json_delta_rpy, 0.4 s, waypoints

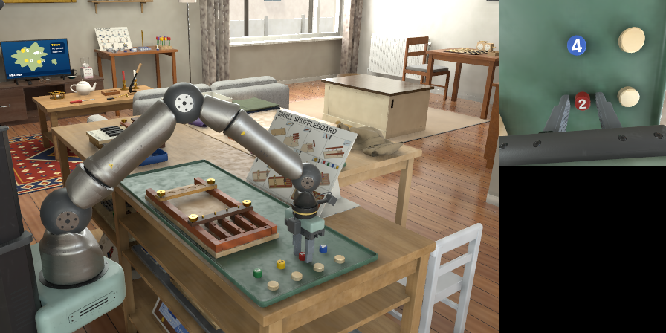R 491 -385 21, 0 0 -100, -29 -96 0, 37. Base. Camera -511 -1002 693, 73 59 -34, 63 -78 0

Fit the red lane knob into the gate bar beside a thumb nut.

{"arm": {"position": {"x": 0.3, "y": 0.0, "z": 0.0}, "grip": 0.00}}
